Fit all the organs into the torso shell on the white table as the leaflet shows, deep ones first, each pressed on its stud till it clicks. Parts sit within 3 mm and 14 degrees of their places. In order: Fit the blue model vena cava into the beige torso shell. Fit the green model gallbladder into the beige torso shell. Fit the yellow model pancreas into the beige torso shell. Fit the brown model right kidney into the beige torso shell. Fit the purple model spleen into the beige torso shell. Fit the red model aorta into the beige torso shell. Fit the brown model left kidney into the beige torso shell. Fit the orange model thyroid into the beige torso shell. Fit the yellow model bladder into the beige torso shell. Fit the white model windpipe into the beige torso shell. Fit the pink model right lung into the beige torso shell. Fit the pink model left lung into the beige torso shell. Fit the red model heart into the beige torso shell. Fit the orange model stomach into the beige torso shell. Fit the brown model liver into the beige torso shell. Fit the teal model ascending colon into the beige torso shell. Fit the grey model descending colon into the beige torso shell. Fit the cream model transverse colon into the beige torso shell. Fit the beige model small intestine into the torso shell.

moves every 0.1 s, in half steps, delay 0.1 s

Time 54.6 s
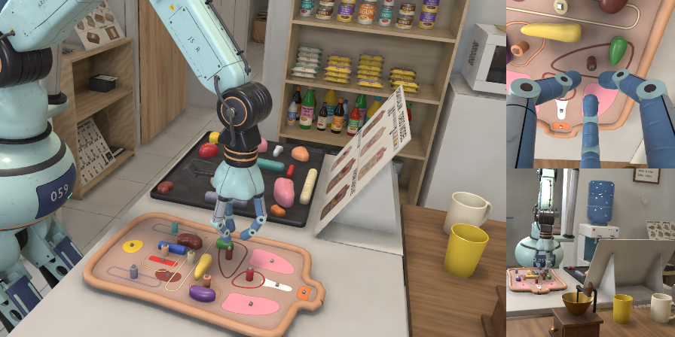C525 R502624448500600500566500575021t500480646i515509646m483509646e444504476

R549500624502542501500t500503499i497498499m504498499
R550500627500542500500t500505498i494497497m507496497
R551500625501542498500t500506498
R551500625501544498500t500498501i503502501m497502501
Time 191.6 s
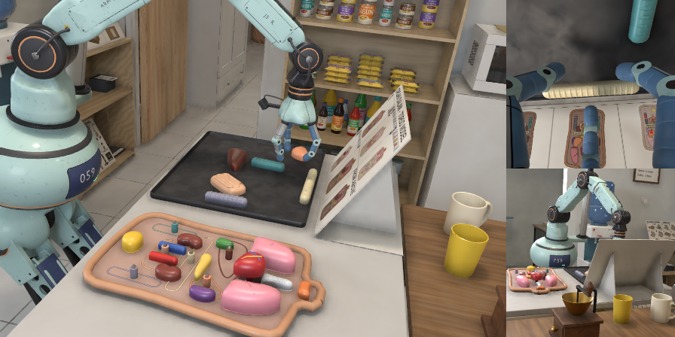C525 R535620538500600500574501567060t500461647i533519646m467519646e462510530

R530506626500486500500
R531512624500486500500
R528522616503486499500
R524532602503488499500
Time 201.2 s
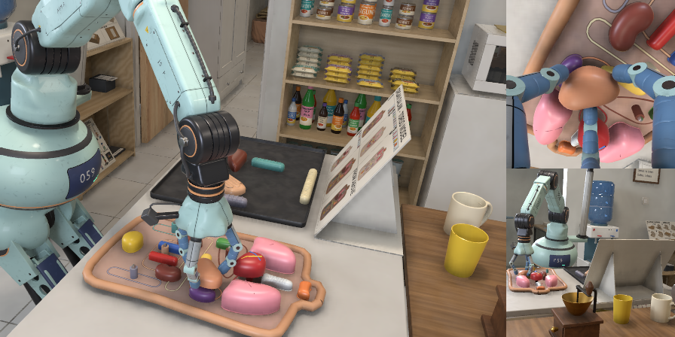C525 R488629422501600500525500597054t500466646i530517646m469518646e443513475

R504458540502510501500t500491500i508505500m493504500
R506482571499516502500
R506498598499522502500
R509500615500526500500
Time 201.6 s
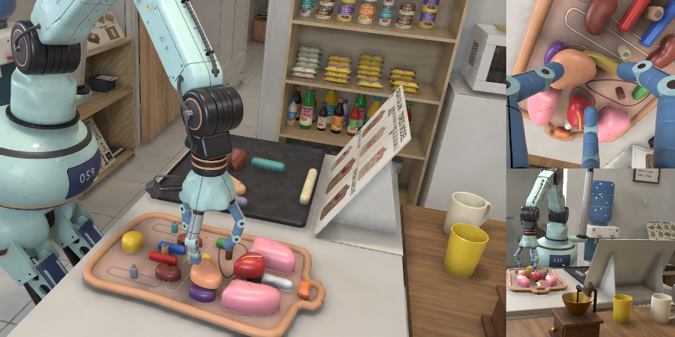C525 R489622432500600500532500595066t500458646i535521646m464521646e442506482

R510498624500530500500
R510498629502530501500
R511500632502530501500
R512500630502530501500
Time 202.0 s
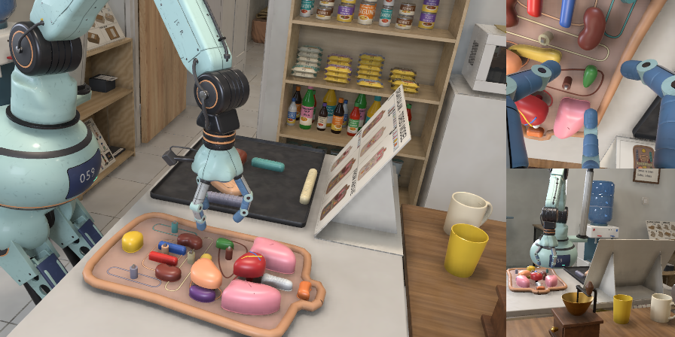C525 R491621462500600499554500584071t500457646i538522646m462522646e442495499

R511500632502530501500
R509500631502530501500
R510500629500530500500
R511500632502532501500
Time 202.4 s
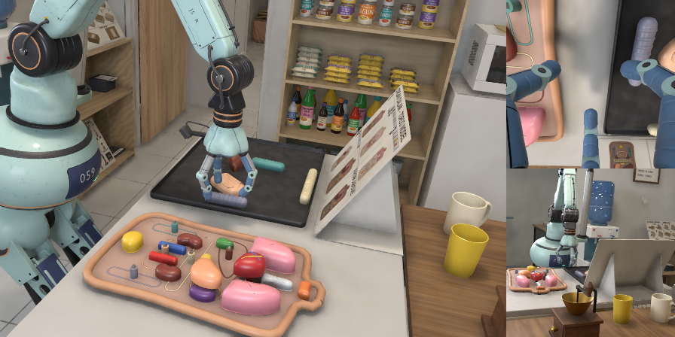C525 R493621487500600499570500572071t500457646i538522646m462522646e442492509

R512500630502530501500
R510500629502530501500
R512500630503530499500
R514500631501530498500
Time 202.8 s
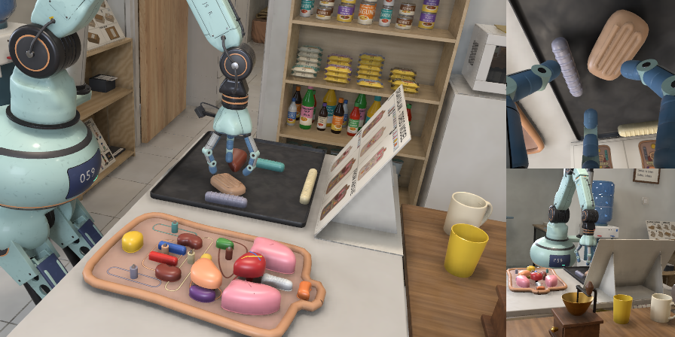C525 R496621520500600499586501551071t500457646i538522646m462522646e443490524

R512502630500532500500
R511506632502532501500
R511516623503528499500
R510524611503524499500
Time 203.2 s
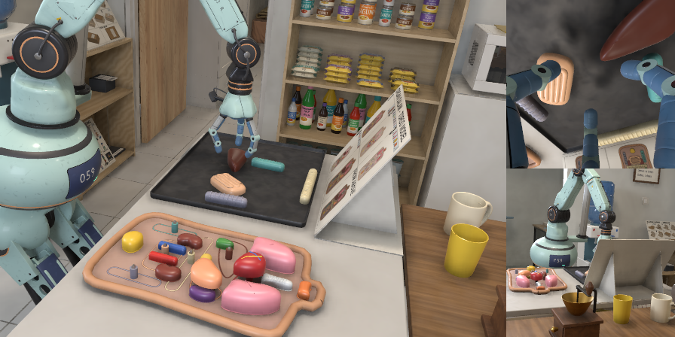C525 R498622545500600499595501532071t500457646i538522646m462522646e445492534

R509526588502520501500
R508522558502514501500
R504514531503508499500
R501504512
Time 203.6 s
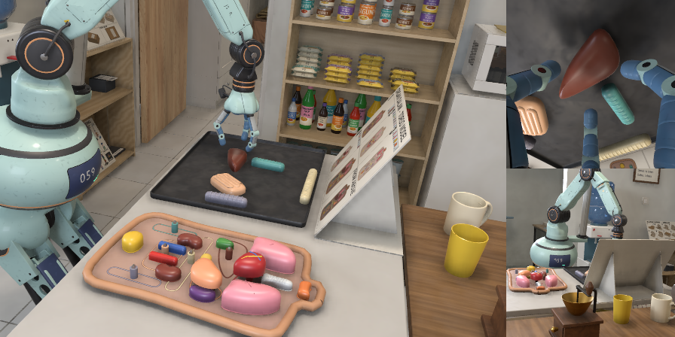C525 R500627565499600500599501517071t500457646i538522646m462522646e450497544

hold
hold
R503504499
R503520499
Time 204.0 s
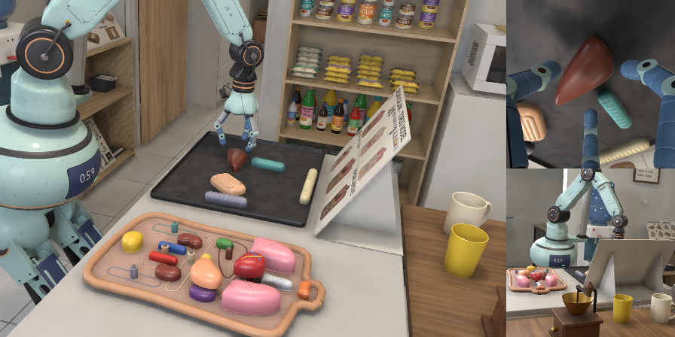C525 R500627566500600500599500516071t500457646i538522646m462522646e450497544

R502536501500502500500
R502538501
R502532501
R500524500
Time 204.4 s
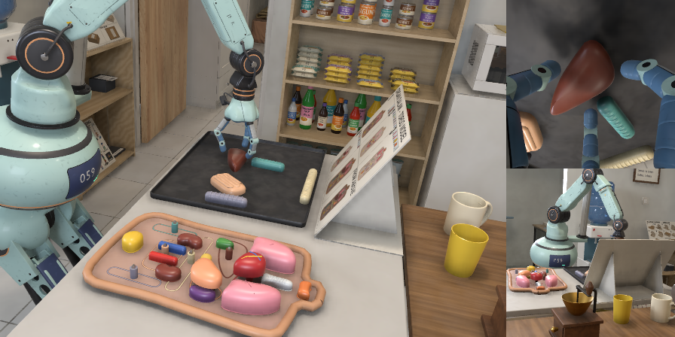C525 R500634566500600500599500515071t500457646i538522646m462522646e453501545

R498518499
R500510500
hold
hold
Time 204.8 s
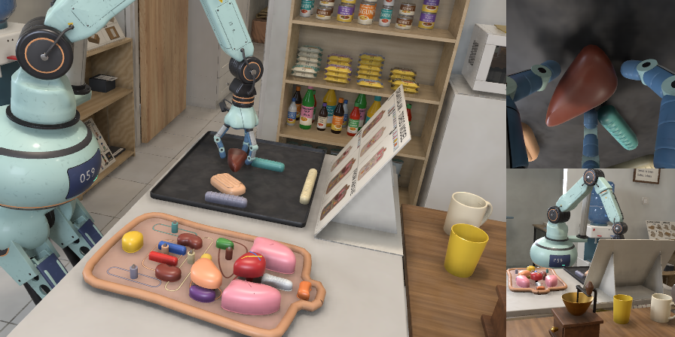C525 R500638566500600500599500515071t500457646i538522646m462522646e455504546

Rt500504500i496497500m504497500
hold
Rt500504500
Rt500504500i496498500m504498500
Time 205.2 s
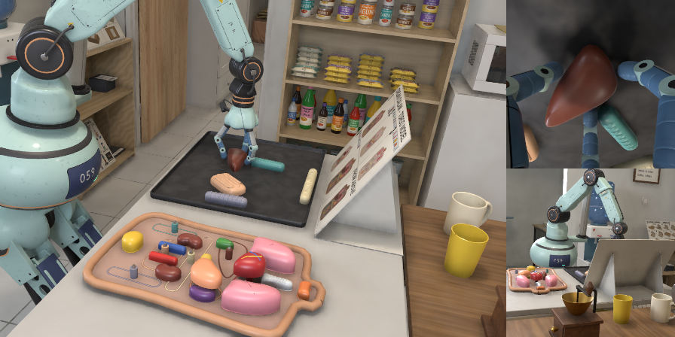C525 R500638566500600500599500515064t500460646i535520646m465520646e455504546

Rt500504500i496498500m504498500
Rt500504500m504498500
Rt500501500i499500500m501499500
Rt500504499i495497499m505497499
Rt500506499i491495498m509495498
Ri492495498
Rt500507499i492495498m509495498
hold
Rt500507498m508494498
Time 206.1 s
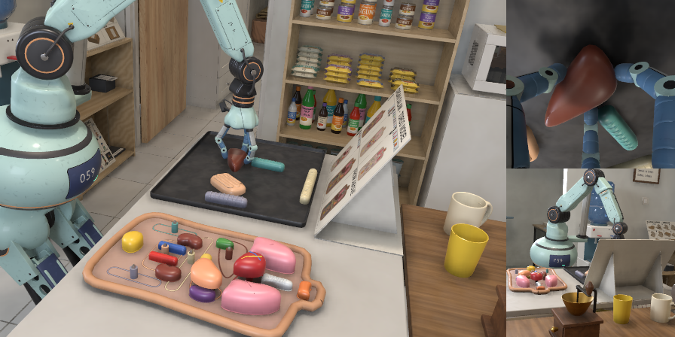C525 R500638566500600500599500515056t500464647i531518646m469519647e455504546

R500498500
R500486500
R499470497
R500452482
R501438462
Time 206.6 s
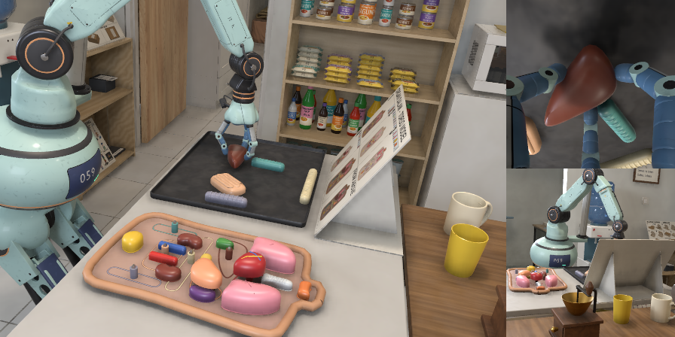C525 R500632565500600500599500515056t500464646i531518646m469518647e452500544

R503426434
R503426407
R501454388499502502500
R502486377
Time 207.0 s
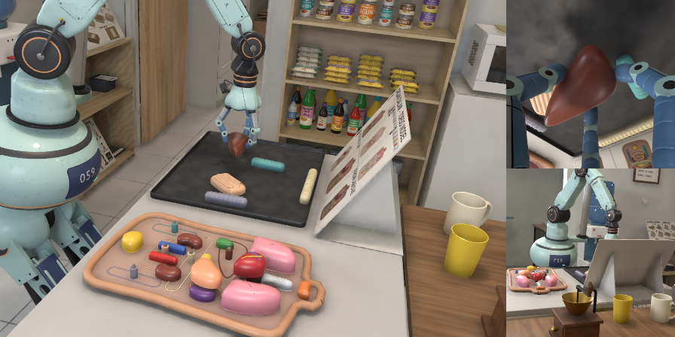C525 R500618545500600501599500515056t500464646i531518646m469518647e444491533

R504500374
R503500371498502499500
R502500373
R501500370498502499500
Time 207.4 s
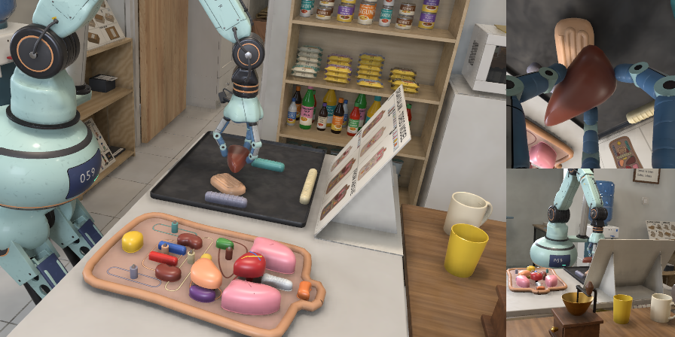C525 R501618521500600501599500514056t500464646i531518646m469518647e443490524

R502500369
R503500371499502502500
R503502371i493494498m507494498
R503502371498502499500
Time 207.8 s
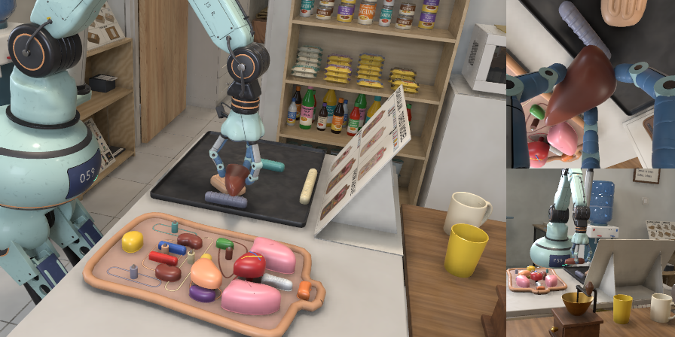C525 R501618493500600501599500512056t500464646i531518646m469518647e444492513

R502504373
R503506376497502501500
R504510383497502501500
R504514396498502499500
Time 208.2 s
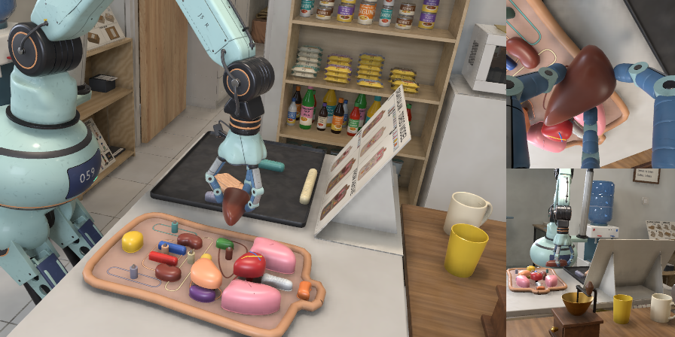C525 R502618465500600501599500511056t500463646i531518646m468518647e446498500

R503514425
R500510453
R500506478
hold
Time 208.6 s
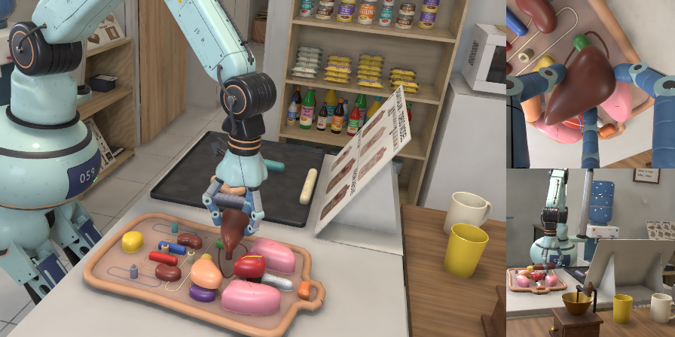C525 R502621450500600501599500511056t500463646i531518646m468518647e447505490

hold
hold
R501508503
R501518507
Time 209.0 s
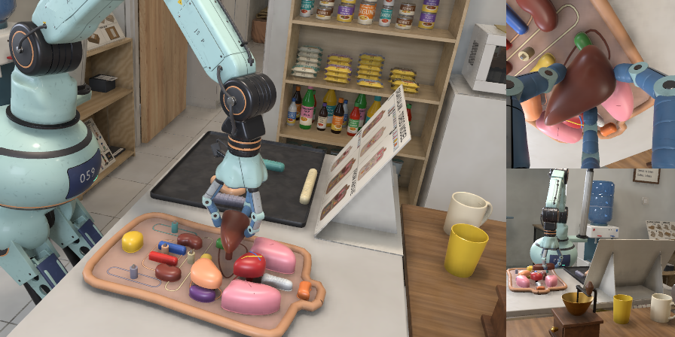C525 R502621450500600500599500511056t500463646i531518646m468518647e448505491

R502530505
R501534503
R500528500
R500520500500498500500
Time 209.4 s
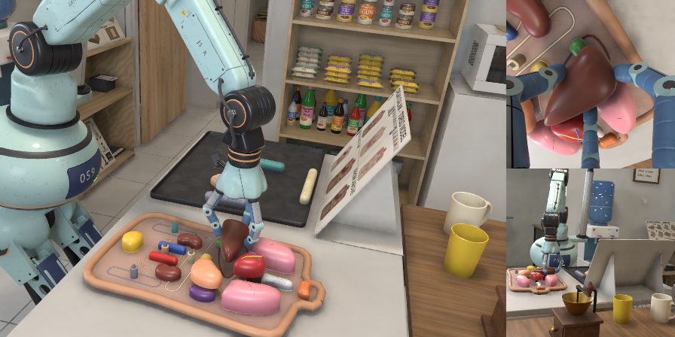C525 R502628451500600500599500510056t500463646i531518646m468518647e450508490

R500512500
R500508500i494494498m506494498
R500508500
R500510500
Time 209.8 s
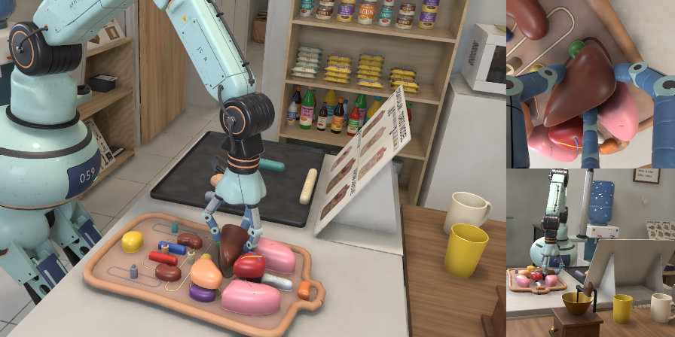C525 R502630451500600500599500511056t500463646i531517646m469517646e451510489

hold
hold
R501500498
hold
hold
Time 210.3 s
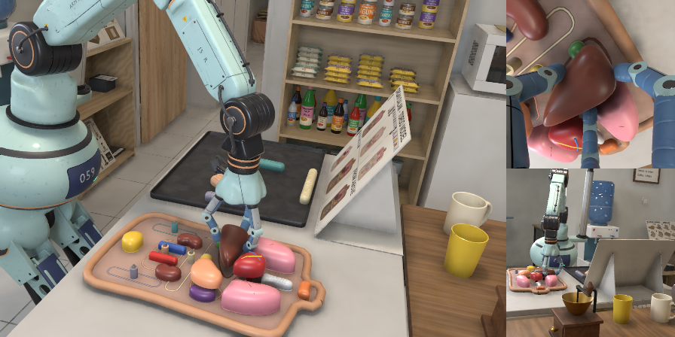C525 R502630451500600500599500511056t500463646i531517646m469517646e451510489

hold
R500500500
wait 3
Rt500507499i495494499
R500504500t500503499i498497499m503498499
R500508500t500499500i500501500m499500500
R500498500t500499500i501501500m499501500
R500484500
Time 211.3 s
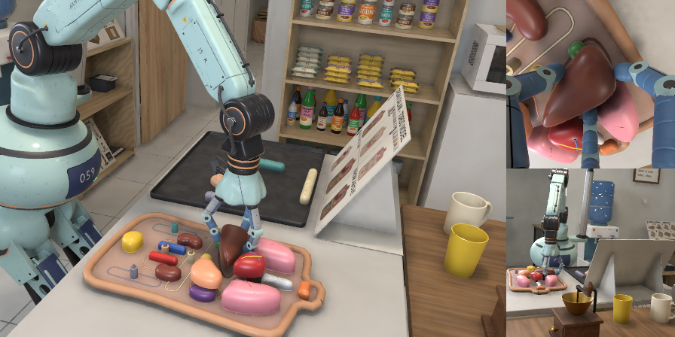C525 R502631451500600500599500511058t500461646i532518646m468518646e451510489

R502464505
R502446514500496500500t500501500i499500500m501500500
R507454539500488500500i498499500m502499500
R513480567500480500500t500505499i493497499m507497499
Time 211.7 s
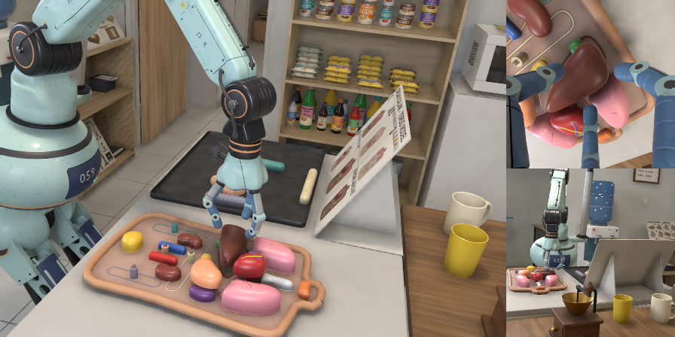C525 R503621455500600500599500515058t500462646i532518646m468518646e448504493

R518496592500472500500t500502500i498499500m502499500
R521500608500466500500t500505499i494497499m506497499
R522498619502464501500t500501500i499499500m501499500
R522500619502462501500t500504500i495497499m505497499
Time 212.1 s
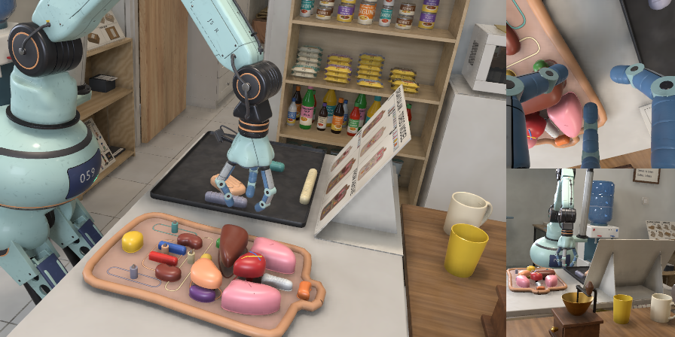C525 R507621474500600500594500535048t500466646i527516646m473516646e449500501

R523500622500462500500t500500501i503502501m497502501
R524500625500462500500
R523500622502462501500
R523500622502462501500
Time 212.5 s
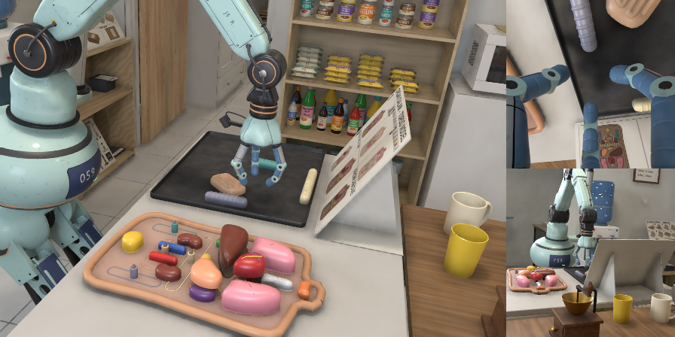C525 R512621502500600499579501561050t500466647i528516646m472517647e451498513

R524500625503462499500
R523500622503464499500
R523504622502464501500
R521508621500464500500
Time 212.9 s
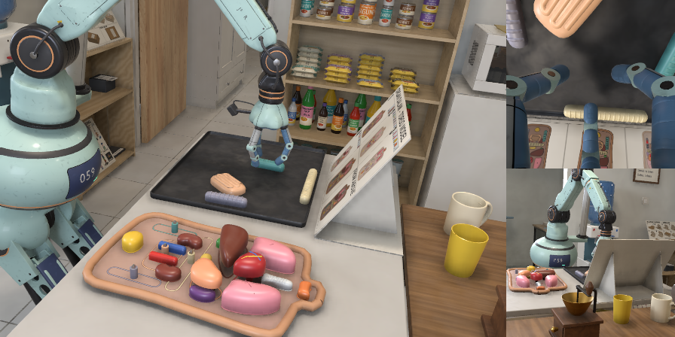C525 R517621529500600500559500581051t500466647i529517647m471517647e453499525

R522516615501464498500
R520526605503468499500
R516528582503474499500
R511522553503482499500
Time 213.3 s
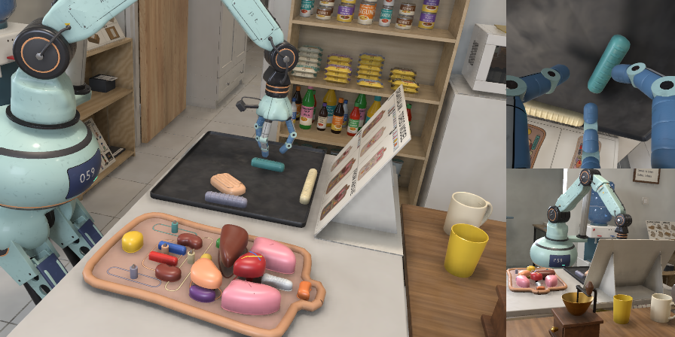C525 R522625553500600500536500593051t500466647i529517647m471517647e458505537

R505512530
R502504510500498500500
hold
hold
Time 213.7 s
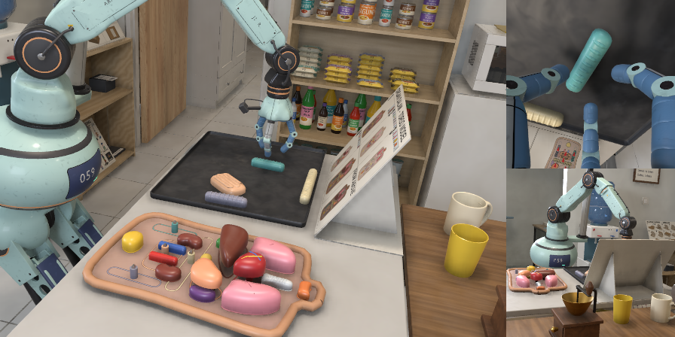C525 R523627559500600500531500595051t500466647i529517647m471517647e460508541

R499520497
R499540497
R500544500500498500500
R500536500
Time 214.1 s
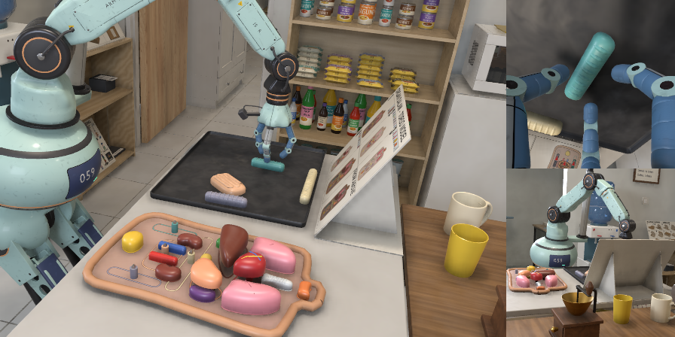C525 R523633559500600500530500595051t500466647i529517647m471517647e461510542

R500526500
R500518500
R500508500
hold
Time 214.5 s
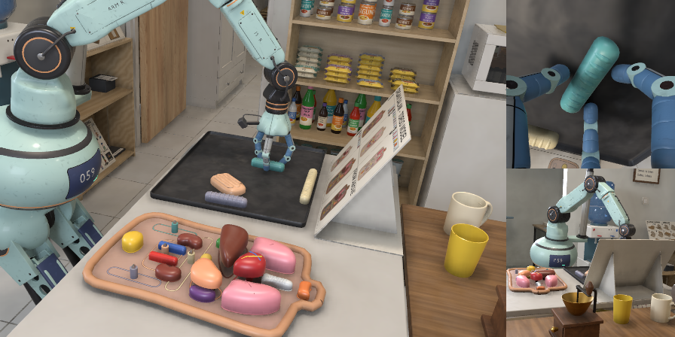C525 R523638559500600500530500595051t500466647i529517647m471517647e464514542

hold
Rt500505500i496497500m504497500
hold
Rt500505500i496497500m504497500
Rt500505500i495498500m505497500
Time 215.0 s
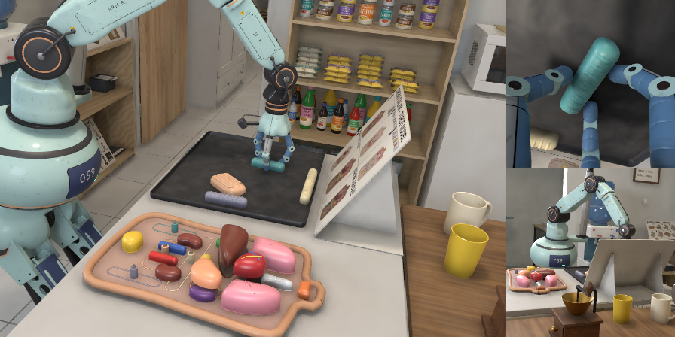C525 R523638559500600500530500595042t500471647i526514647m474515647e464514542

Rt500505500i495498500m505498500
Rt500505500i495498500m505498500
Rt500500499i495497500m501500500
Ri495496500m499500500
